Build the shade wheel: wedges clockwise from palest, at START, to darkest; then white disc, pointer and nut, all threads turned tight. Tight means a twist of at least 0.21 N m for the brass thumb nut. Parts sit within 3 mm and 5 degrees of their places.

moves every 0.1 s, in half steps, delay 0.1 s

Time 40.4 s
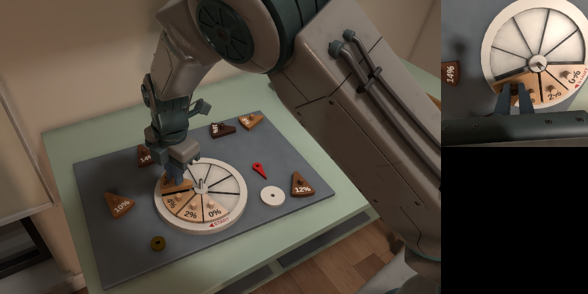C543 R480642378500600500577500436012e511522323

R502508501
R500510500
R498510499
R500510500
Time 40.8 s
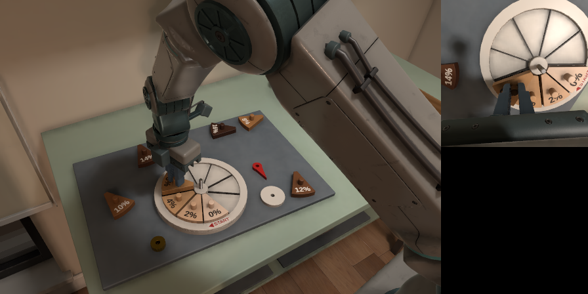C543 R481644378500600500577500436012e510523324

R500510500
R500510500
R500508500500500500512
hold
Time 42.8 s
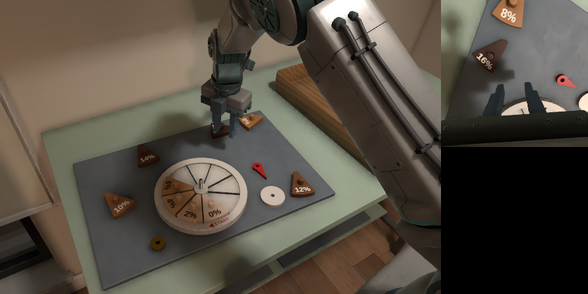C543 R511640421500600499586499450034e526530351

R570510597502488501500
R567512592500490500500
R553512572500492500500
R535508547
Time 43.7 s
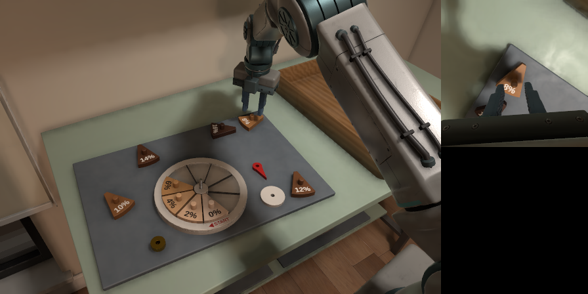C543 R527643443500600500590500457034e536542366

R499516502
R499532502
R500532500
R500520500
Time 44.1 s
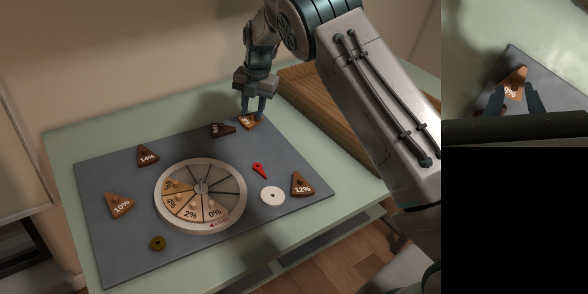C543 R527648443500600500590500457034e536545368

R502510501
hold
hold
R501498498500500500466
hold
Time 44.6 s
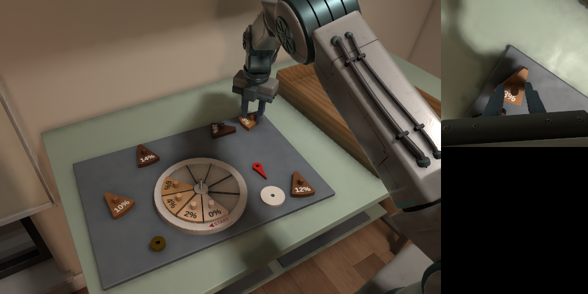C543 R527649443500600500590500457034e536546368

R500500500
hold
hold
hold
R500478500
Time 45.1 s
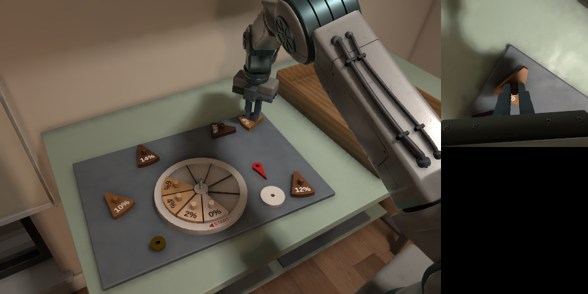C543 R527649443500600500590500457012e536546368

R495458495500502500500
R477456471500518500500
R455470443500538500500
R436478419500552500500
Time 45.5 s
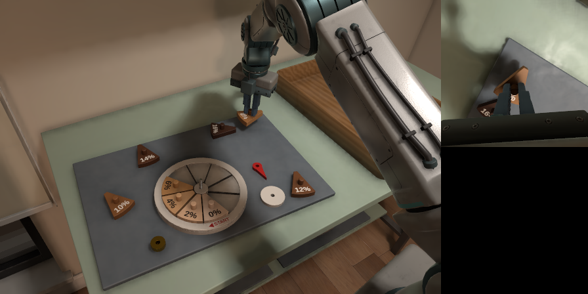C543 R523642437500600500583501445012e533538362

R427482407500562500500e435458425
R426486404498566499500
R424492404498564499500
R424496404500564500500
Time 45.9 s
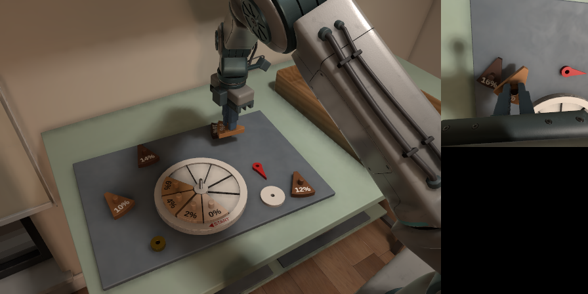C543 R507639416500600500549500413012e520530345

R425498402500566500500
R426500402500566500500
R429504407498564499500
R438508420498552499500
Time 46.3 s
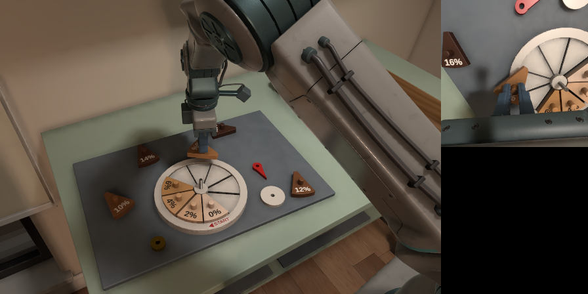C543 R491639395500600500502500400012e509527328

R452510438500540500500
R474514466500522500500
R492514490
R499510502
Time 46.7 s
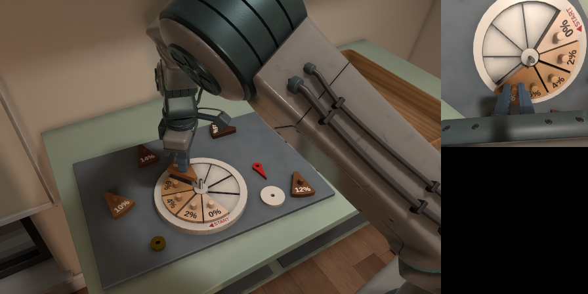C543 R484642387500600500484500401012e505528321

hold
R498498499
hold
hold
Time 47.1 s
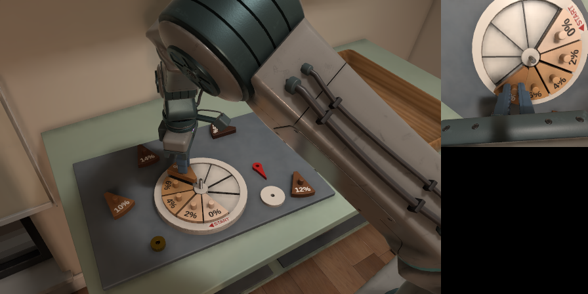C543 R484642387500600500484500401012e505528321

hold
R500502500
R502504499
R502508499
R500510500
R500512500
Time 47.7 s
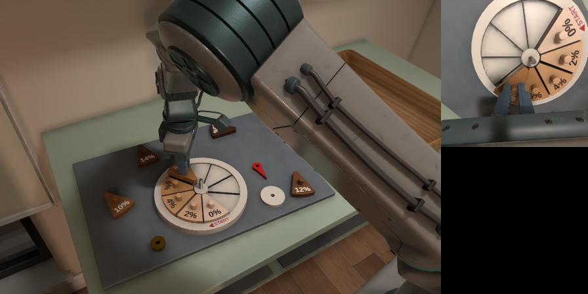C543 R484643387500600500484500401012e504529322

R500512500
R502510501
R500510500
R500508500500500500512
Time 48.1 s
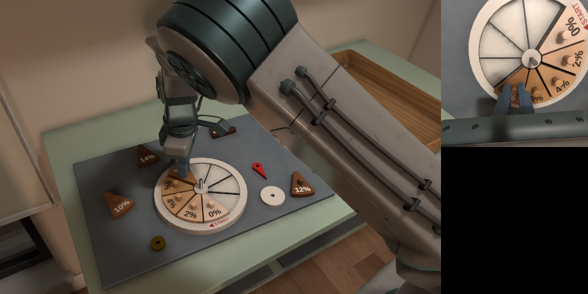C543 R484646387500600500484500401012e504530323

hold
hold
R500500500
hold
hold
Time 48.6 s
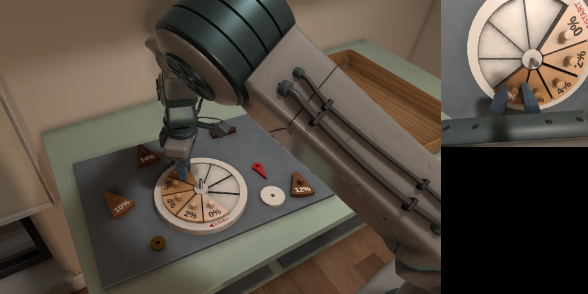C543 R484646387500600500484500401024e504531323

R500474500
R495452497500500500510
R467458483
R434480466
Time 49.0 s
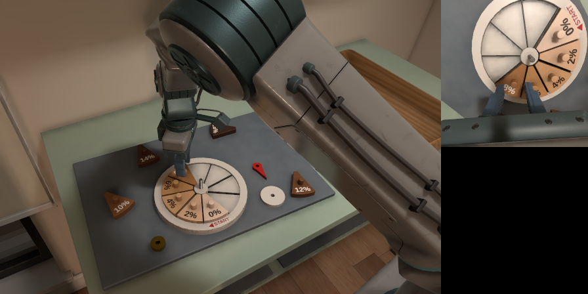C543 R482639385499600500484500401034e505528319

R408498455
R398506448
R394512447e461540459
R398516448
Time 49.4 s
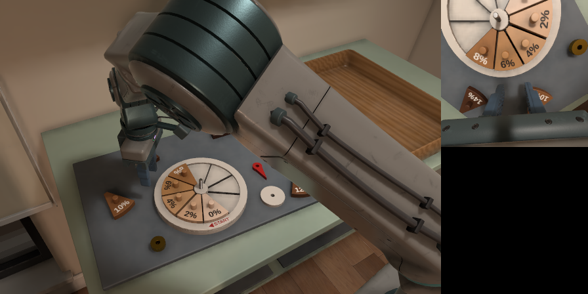C543 R460640375500600500484500401034e498534311

R421518461
R451514475
R478508490
hold
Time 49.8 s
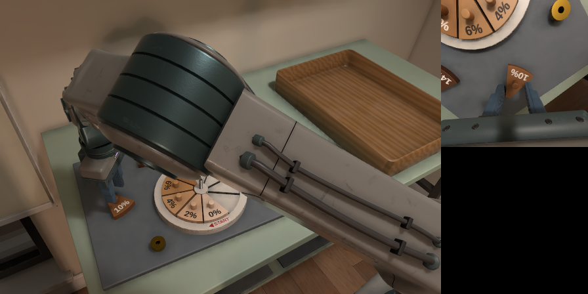C543 R448643368500600500484500401034e493540308

hold
hold
R501516502
R500532500
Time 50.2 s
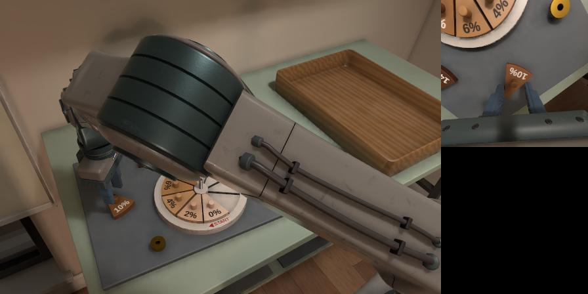C543 R448644368500600500484500401034e493540308

R500534500
R500522500
hold
hold
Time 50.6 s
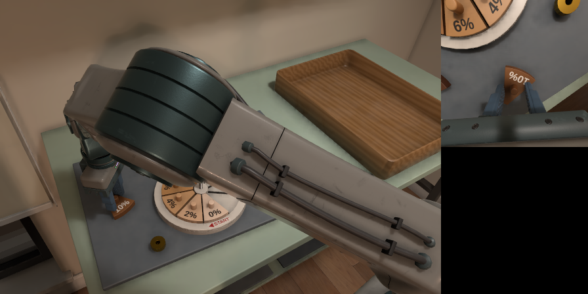C543 R448649368500600500484500401034e492543309

R500500500500500500466
hold
hold
hold
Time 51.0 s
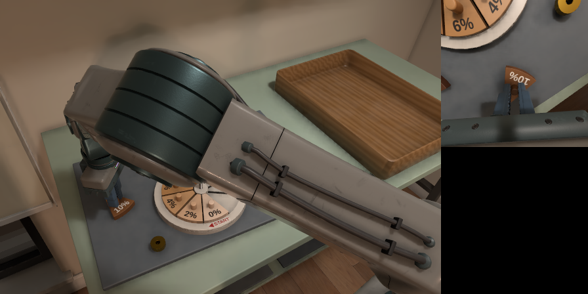C543 R448649368500600500484500401012e492543309

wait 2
R502478501
R503460503500496500500
R522460510500472500500
R541472519500442500500
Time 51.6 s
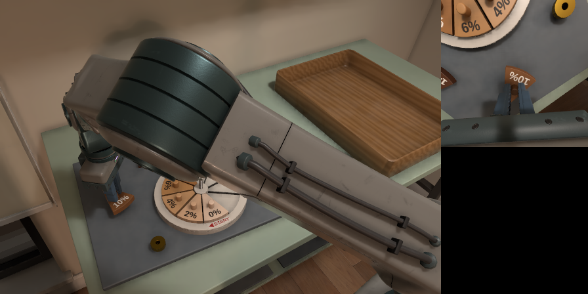C543 R450643369500600500493500400012e494539309

R556476529500418500500
R564474533500406500500
R568476532500402500500
R566478532498400499500
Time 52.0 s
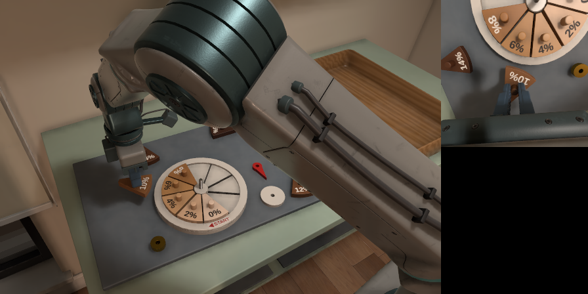C543 R463638376499600500556500417012e504528317

R566480532499398498500
R568482534500398500500
R569488535500398500500e551470540
R569494535500400500500
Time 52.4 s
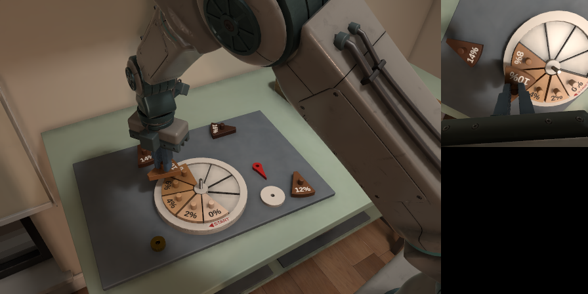C543 R478635383500600500598500478012e515520327

R568506532498400499500
R566516532500402500500
R551524526500418500500
R533528515501438498500
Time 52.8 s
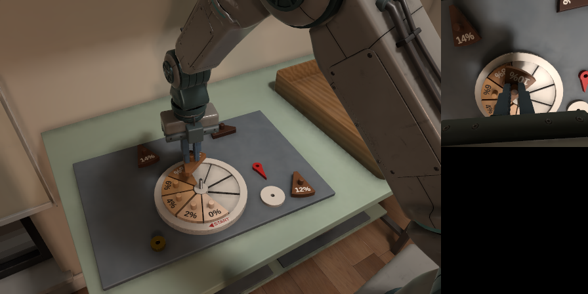C543 R491638390500600500589501546012e525518337

R515526506501466498500
R504518501
R500510500
R500504500500500500500
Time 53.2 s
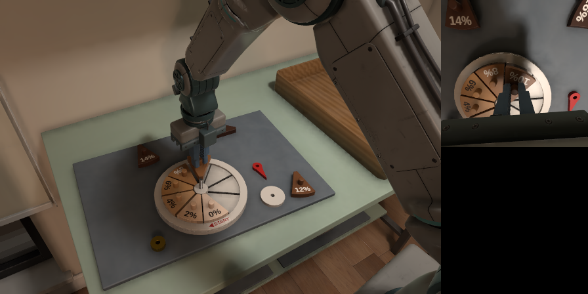C543 R493642391500600500581500559012e526520340

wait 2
R500500500
R498504499
R498508499
R500510500
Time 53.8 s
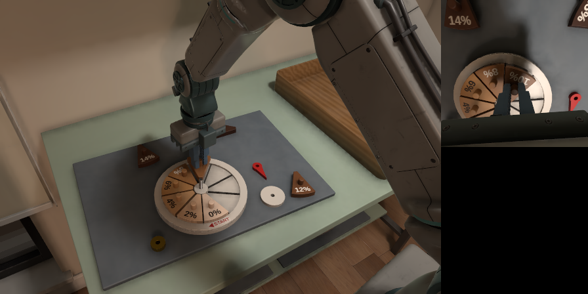C543 R493643391500600500581500559012e525520340

R500510500
R501510498
R500510500
R500510500
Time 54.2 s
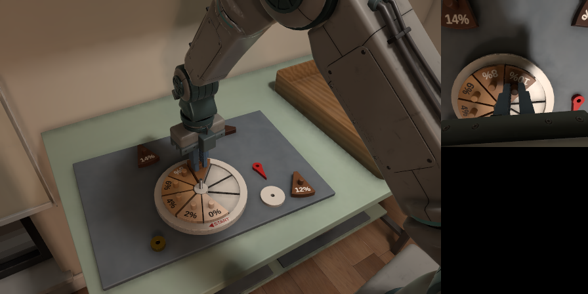C543 R493645391500600500581500559012e525522341

R502510501499500502512
hold
R500500500500500500500
hold
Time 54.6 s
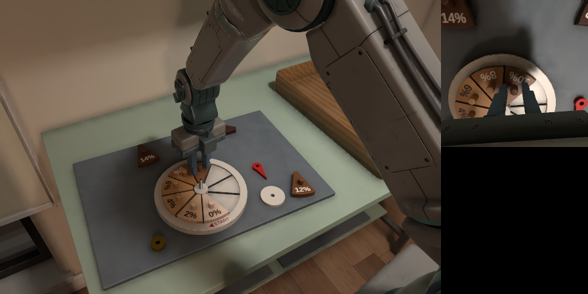C543 R493647391500600500581500559024e525522342

hold
hold
R500476500
R506454500500504500510
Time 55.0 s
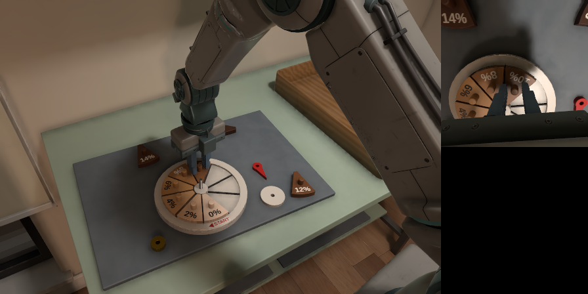C543 R493646391500600500581500559024e525521341

R535458495500526500500
R567480491500552500500
R587494490500572500500
R602498490500584500500
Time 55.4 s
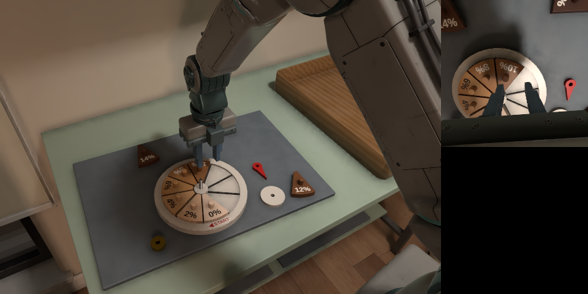C543 R502639390500600500593500536034e530514337

R607500487500590500500
R607504487500590500500
R607506487500590500500
R607508487500590500500
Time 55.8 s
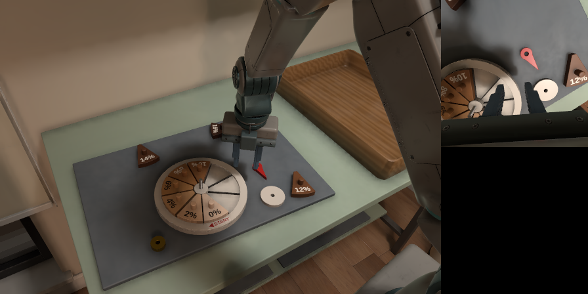C543 R525640387499600500595501470034e536510336

R605510486498590499500
R601514487498586499500
R579514492501564498500
R553510495501540498500
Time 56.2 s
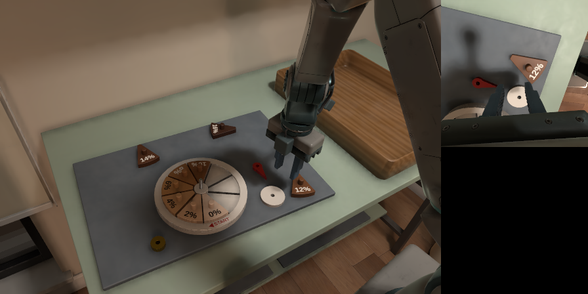C543 R547642385499600500558500418034e541509338

R524506496500518500500
R507502498500506500500
hold
hold
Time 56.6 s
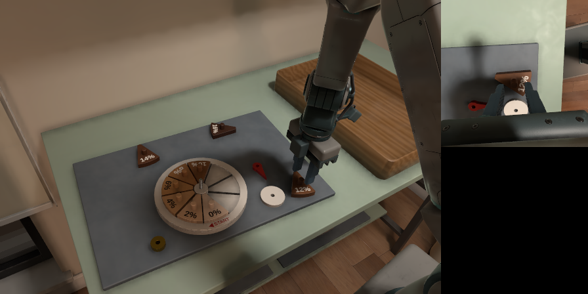C543 R552643384500600500546500411034e542509339

R499516502
R501532502
R501532502
R500520500
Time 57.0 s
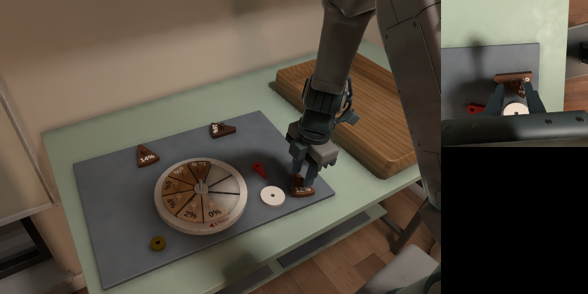C543 R552647384500600500547500412034e542512343

R500508500
hold
R500500500
R501500498500500500466
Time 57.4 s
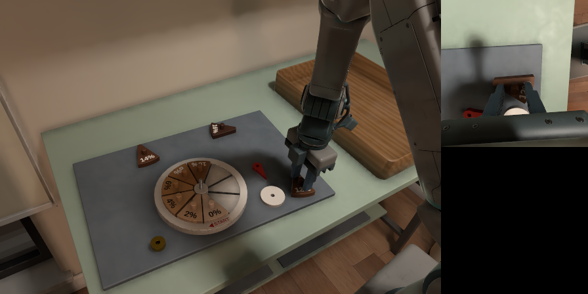C543 R552649384500600500547500412034e542513344

hold
R500500500
hold
hold
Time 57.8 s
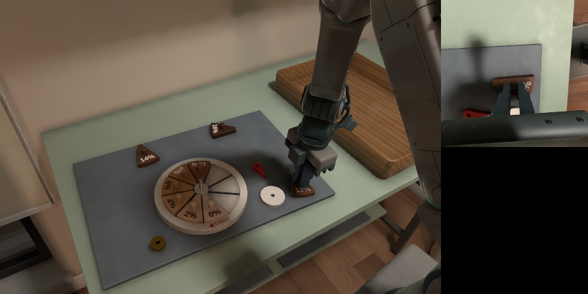C543 R552649384500600500547500412012e542513344

hold
R500478500
R496460501500494500500
R481464501500474500500
R462480502500450500500e489492480
